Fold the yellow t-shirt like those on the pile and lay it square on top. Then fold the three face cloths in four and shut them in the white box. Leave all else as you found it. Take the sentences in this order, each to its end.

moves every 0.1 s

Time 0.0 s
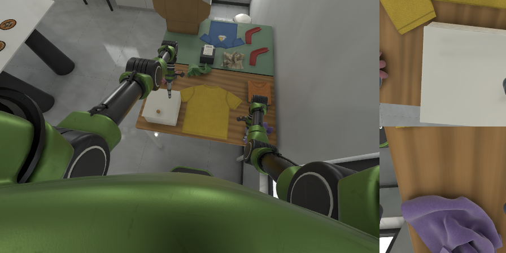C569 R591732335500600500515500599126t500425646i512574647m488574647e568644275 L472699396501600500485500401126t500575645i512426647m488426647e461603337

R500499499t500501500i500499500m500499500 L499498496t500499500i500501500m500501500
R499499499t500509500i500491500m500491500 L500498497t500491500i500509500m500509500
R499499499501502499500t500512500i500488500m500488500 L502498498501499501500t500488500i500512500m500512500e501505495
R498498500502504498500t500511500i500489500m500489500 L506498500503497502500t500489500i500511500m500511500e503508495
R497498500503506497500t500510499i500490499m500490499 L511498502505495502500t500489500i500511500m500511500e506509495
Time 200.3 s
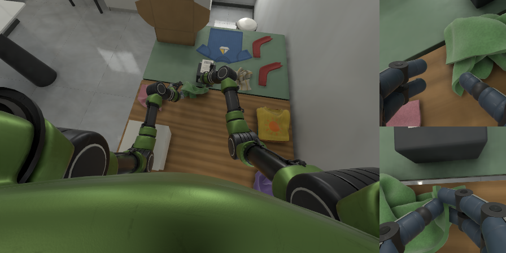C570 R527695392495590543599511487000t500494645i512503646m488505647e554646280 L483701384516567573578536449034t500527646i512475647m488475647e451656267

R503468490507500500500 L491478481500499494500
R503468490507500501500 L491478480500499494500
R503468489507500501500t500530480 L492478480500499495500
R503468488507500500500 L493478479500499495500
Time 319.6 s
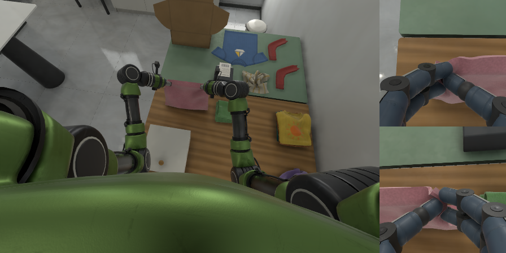C569 R528665366497582557599510491000t500492645i512505647m488503646e557651253 L468665376517582555596498473000t500509643i512502645m488497646e448651270

R498516483496500500500 L498515483496500501500
R497515483496500500500 L497515483496500501500
R497516482496500499500 L497516482496500501500
R497515482496500499500 L497515482496500501500
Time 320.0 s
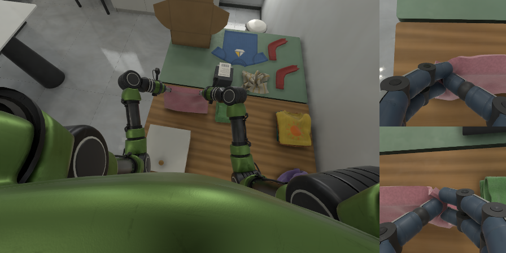C569 R527671360497584554599509491000t500492645i512505647m488503646e557652248 L467671370516584551596498473000t500509643i512502645m488497646e449652265

R498515482496500500500 L497515482496500501500
R498515483496500500500 L497514483496500502500
R498515483496500500500 L498515483496500502500
R498513485496500500500 L498513485496500501500
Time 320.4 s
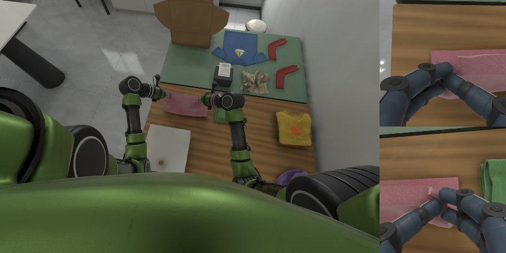C569 R526676355497587549599509490000t500491645i512505646m488503646e558652244 L466676364514587547596499474000t500509643i512502645m488497646e449652260

R498510487497500500500 L499510487497500501500
R499507491498500500500 L499507491
R500505493 L499504494499500501500
L499502496
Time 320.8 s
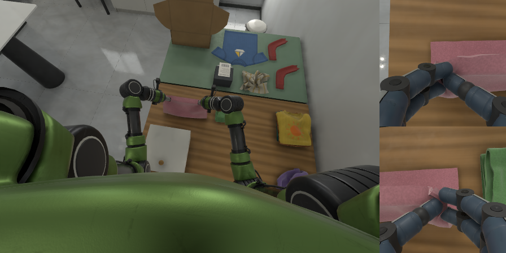C569 R526679352497588547599508490000t500491645i512505646m488503646e558652241 L466679361514588545596499474000t500509643i512502645m488497646e449652257

R500500498
hold
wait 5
R500500497 L500500498
R500501495499500500500 L500501496499499500500
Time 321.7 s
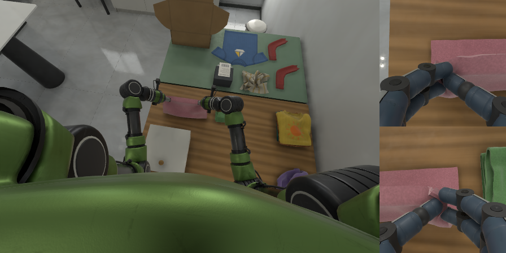C569 R526679351497588547599508490000t500491645i512504646m488503646e558652241 L466679361513588545596499474000t500509643i512502645m488497646e449652257

R499503492498501500500 L499503492
R498506489498501500500 L499505489498499500500
R498509488498501500500 L498509487497499500500
R498512488497501500500 L498512488497498500500
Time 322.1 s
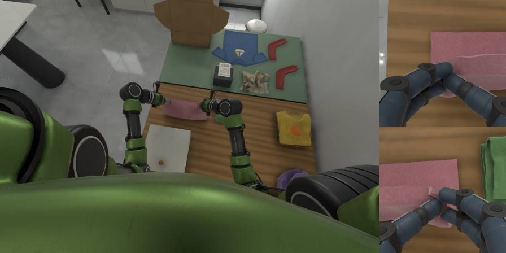C569 R525682348498589545599508489000t500491645i512504646m488503646e559652238 L465682357513590542597498475000t500509643i512502645m488497646e450652254

R499514492496501500500 L499514492496498500500
R499516496495501500500 L500516496495498501500
R500517501494500500500 L501516501494499501500
R501517505494500500500 L501517505494500502500
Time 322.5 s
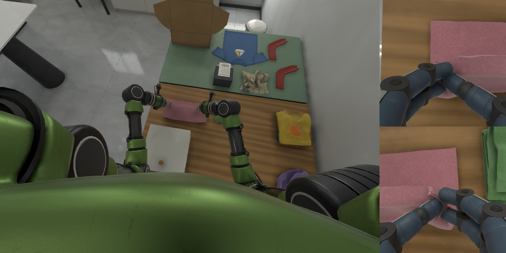C569 R525688347498592539599507488000t500491645i512504646m488504646e559652239 L465688356511592537597497477000t500509643i512502645m488497646e450652254

R502516508494500500500 L501516508494500502500
R502515510494500500500 L501515511495500502500
R502514512494500500500 L502514512495500502500
R502513513494500500500 L503513513495500501500
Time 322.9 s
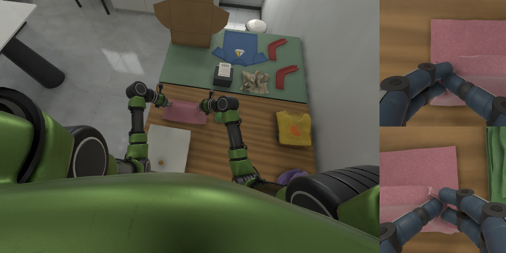C569 R525693351498595532599506487000t500491645i512504646m488503646e558652245 L465693360509595531597498477000t500509643i512502645m488497646e449652260

R502513514494500499500 L503513513494500502500
R502513514494500499500 L502513513494500502500
R502514513495500500500 L502513513495500502500
R502513513495500500500 L502513513495500501500
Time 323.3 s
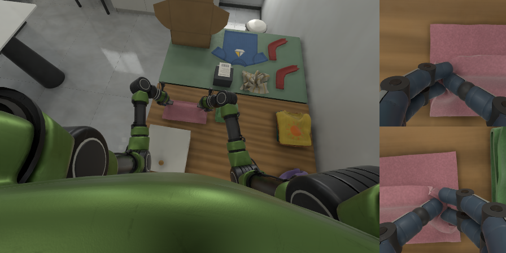C569 R526698355499597525599505487000t500491645i512504646m488503646e557651253 L466698365507597524597498477000t500509643i512502645m488497646e449651268

R503513512495500500500 L502513512495500501500t500474485
R503513512495500499500 L502513512495500502500
R503512510495500500500 L502512510496500502500
R502510508496500500500 L502509509497500501500
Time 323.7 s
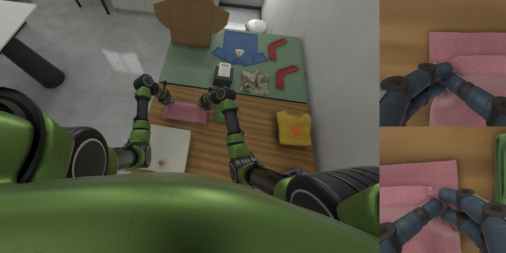C569 R527703360499598519599504486000t500491645i512504646m488503646e556650260 L467703369505598518597499477000t500509643i512502645m488497646e449650275

R501507505 L501506506
R501503503499500500500 L501504503499500500500
R500501501
hold
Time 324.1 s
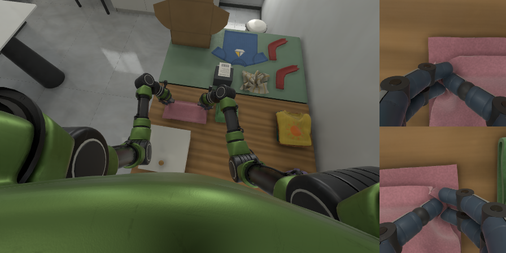C569 R527705361499598518599504486000t500491645i512504646m488503646e556649263 L467705370505598517597499477000t500509643i512502645m488497646e449649278

L500499500
hold
hold
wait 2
R501501500 L500500500499499501500
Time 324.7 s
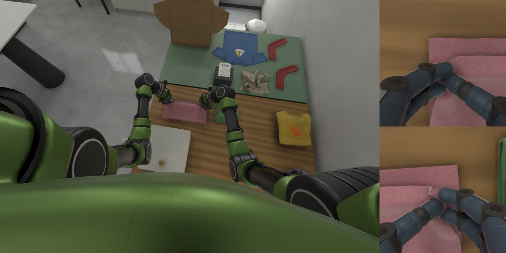C569 R527705361499598518599504486000t500491645i512504646m488504646e556649263 L467705371505598517597499477000t500509643i512502645m488497646e449649278

R501503502499500500500 L501502501
R501506505497501500500 L501506504498499501500
R501508507496501500500 L502509507497499501500
R501510509496501500500 L502511509496498501500
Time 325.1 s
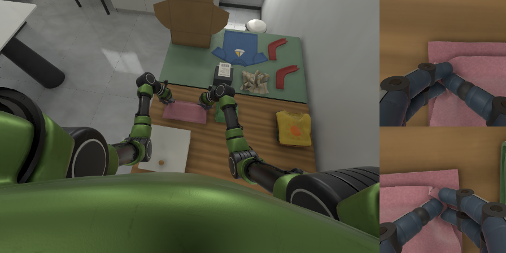C569 R527707363499599514599503485000t500491645i512504646m488504646e555648266 L467707372504599514598499479000t500509643i512502645m488497646e449649281

R502511509496501500500 L502510509496498501500
R502508507 L501508507497498501500
R501505504498501500500 L501505504
L500502501499499500500
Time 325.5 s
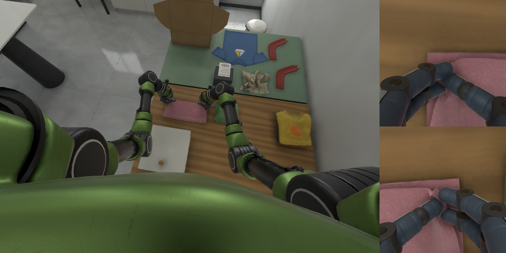C569 R527710365499599511599503484000t500491645i512504646m488504646e555646271 L468710375503599510598499481000t500509643i512502645m488497646e450647285

R500501500 L500501500
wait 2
L500500499
Rt500529481i500476486 Lt500475485i500520487
R502499499t500520488i500486491m500487491 L499500499t500483491i500510493m500513492
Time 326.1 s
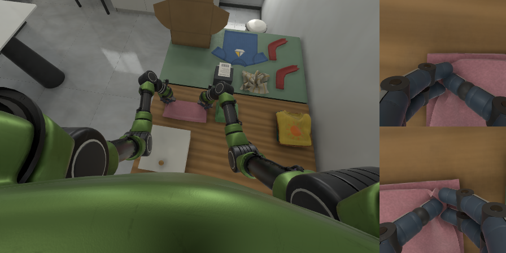C569 R527711366499599510599503484000t500491645i512504646m488504646e555646271 L468710375503599510598499481000t500509643i512502645m488497646e449647286

R503499498t500500497i500505498m500505498 L498500499t500501499i500490499m500494498
R504499498t500485500i500518500m500519500 L496499500t500514503i500481501m500481501
R505499498t500482502i500520501m500521501 L496499500t500518503i500480501m500479501
R505498499t500482502i500519501m500519501 L496498501t500518503i500479502m500481501
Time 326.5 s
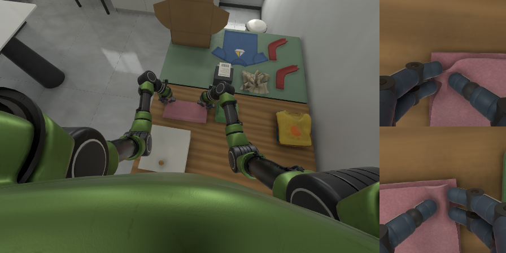C569 R528710365499599510599503484018t500481644i512517646m488517646e555646271 L467710375503599510598499481016t500518645i512488645m488483646e449647286

R504498499t500493501i500508501m500508501 L497497500t500508501i500488501m500492500
R504497498i500502500 L497497500m500498500
R504497498m500499500 L496497500
R504497498t500501500m500499500 L496497500t500499500
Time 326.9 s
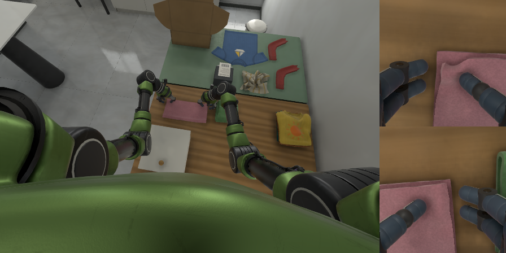C569 R530710365499599511599503484034t500474645i512525646m488525647e556646271 L465710375503599510598499481034t500526646i512476646m488475646e449647287

R504497498i500499500m500499500 L496496500
R504496498 L497495500t500499500
R503495499 L497495500
R502495499 L498495499
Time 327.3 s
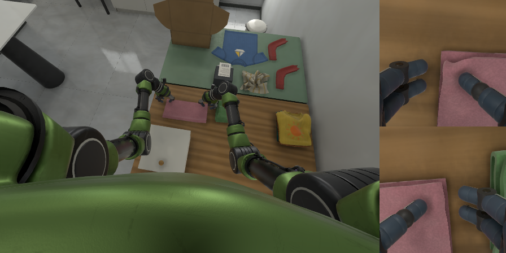C569 R531709365499599510599503484033t500475645i512524646m488524646e556647270 L464709376503599510598499481033t500526646i512476646m488476646e449647287

R501495499 L499495499
R501494498 L500494498
R500492497 L500492496
R500487495 L500488494
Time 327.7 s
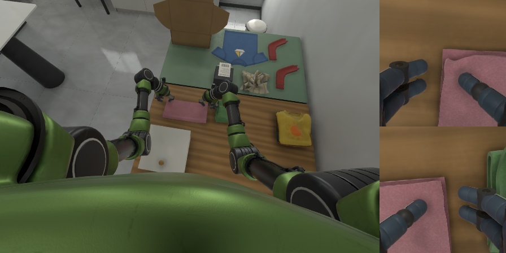C569 R531707365499599510599503484033t500475645i512524646m488524646e556647270 L464707375503599510598499481032t500525646i512476646m488476646e448647286

R499483493 L500484493
R499484493 L499484493
R499489494 L499488494
R500494497
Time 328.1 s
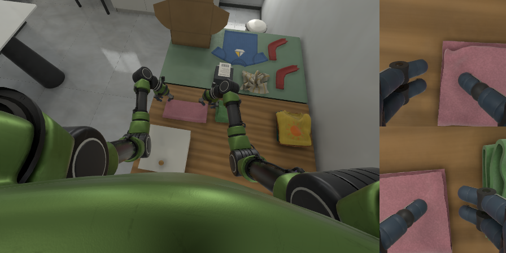C569 R531702363499599511599503484033t500475645i512524646m488524646e556648268 L463702374503599510598499481032t500525646i512476646m488476646e448648284

hold
hold
L501499499
hold
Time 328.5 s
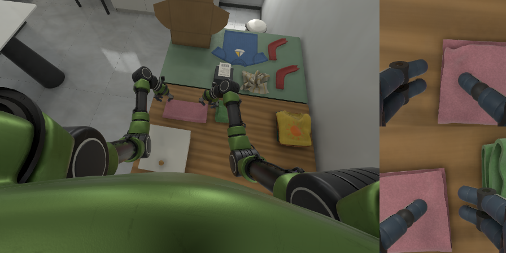C569 R531701363499599510599503484033t500475645i512524646m488524646e556648268 L463701373503599510598499481032t500525646i512476646m488476646e448648284

R500499498
R502497497 L500500498
R504495496501500499500 L501501497
R509491494502500499500 L501502494499500499500
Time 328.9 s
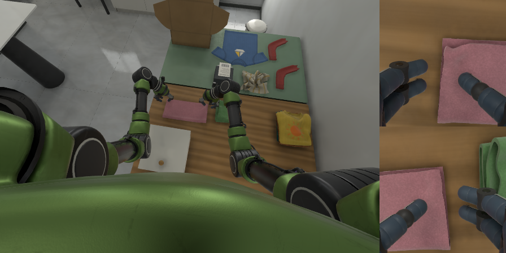C569 R532700362500599511599502484033t500475645i512524646m488524646e556648267 L464702373503599510598499481032t500525646i512476646m488476646e448648284

R514486490503500499500 L502504491498499499500
R520480487505500500500 L502507489497499498500
R525476483506500499500 L503509488497498498500
R528475482506500499500 L503511488496498498500
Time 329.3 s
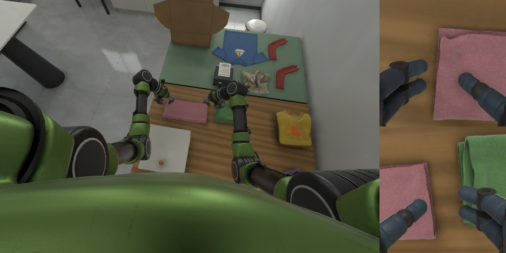C569 R539693358500599517599502484033t500475645i512524646m488524646e558650261 L464704369505600506598496483032t500525646i512476646m488476646e448648282

R529476481506500499500 L502512489496498498500
R530479481506500499500 L502513492497499498500
R530481480506500499500 L502514494498499498500
R531482480505500499500 L502513496499500499500
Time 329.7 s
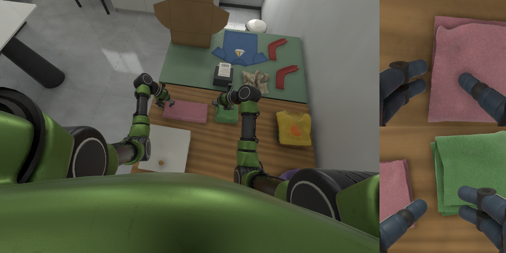C569 R549686351501597524599503485033t500475645i512524646m488524646e560651252 L465709367507600503599493484032t500525646i512476646m488476646e448648282

R532483480504500499500 L501511497
R533484480503500499500 L501507498
R533485480503500499500 L501505499
R533486480503500499500
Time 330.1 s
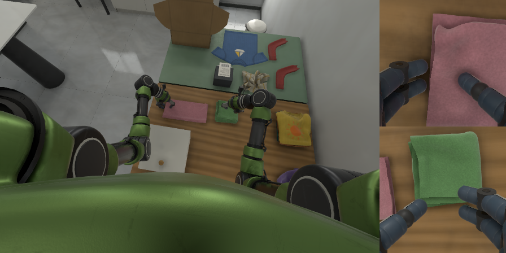C569 R561680345502596529599503485033t500475645i512524646m488524646e560652246 L465712367508600502598493484032t500525645i512476646m488476646e448648282

R534487480504500499500
R534488479504500500500
R535488479504500500500
R535490479503500499500
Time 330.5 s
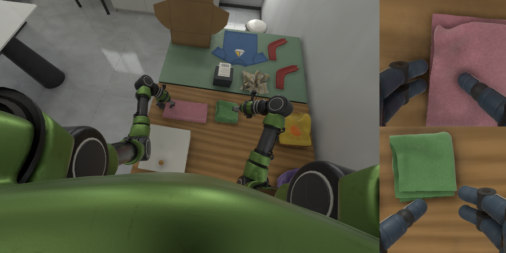C569 R573676338502594534599504485033t500475645i512524646m488524646e559652241 L465712367508600502598493484032t500525645i512476646m488476646e448648282

R535491480503500499500
R532493482503500499500
R527495485
R519497489
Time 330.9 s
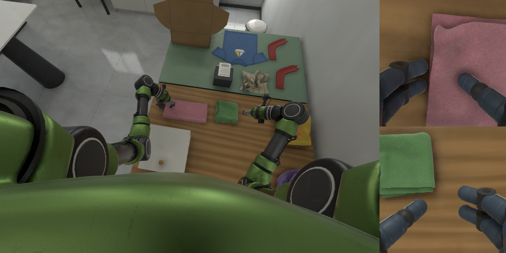C569 R584674332502593537599504485033t500475645i512524646m488524646e559652239 L465712367508600502598493484032t500525645i512476646m488476646e448648282

R512498493501500500500 Lt500501501
R506499496
hold
hold
Lt500502500
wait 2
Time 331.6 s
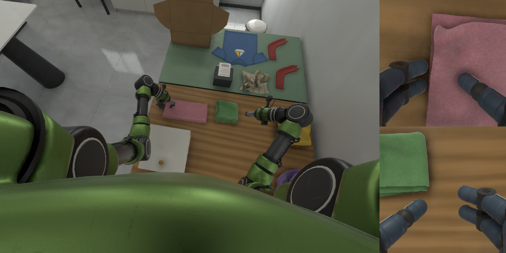C569 R586674331502593538599504485033t500475645i512524646m488524646e559652239 L465712367508600502598493484032t500525645i512476646m488476646e448648282

Lt500502501
Lt500497500i500504500m500504500
L502501498t500496500
L503501498t500496500i500504500m500504500
L504501498t500496500i500504500m500505500
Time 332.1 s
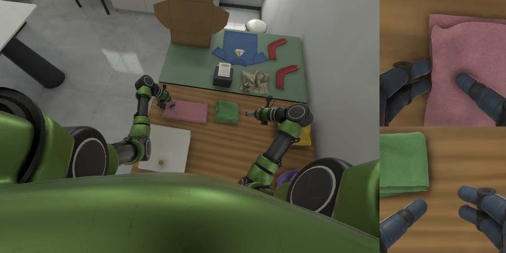C569 R586674331502593538599504485033t500475645i512524646m488524646e559652239 L466712367508600502598493484025t500522645i512480646m488479646e448648282

L503502498t500496500i500504500
L503502498i500504500m500505500
L503501498t500497501i500504500m500505500
L504501498t500497501i500505500m500505500
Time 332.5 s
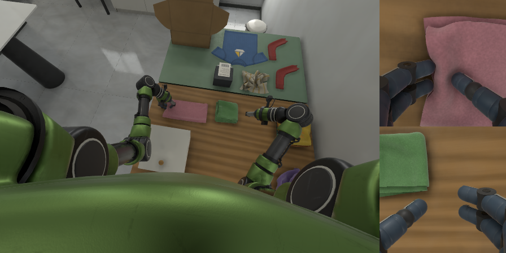C569 R586674331502593538599504485033t500475645i512524646m488524646e559652239 L467712366508600502598493484016t500517645i512484646m488484647e449649282

L504502498t500497501m500505500
L504502498t500496501i500505500m500505500
Lt500496501i500505500m500506500
Lt500496501i500505500m500506500
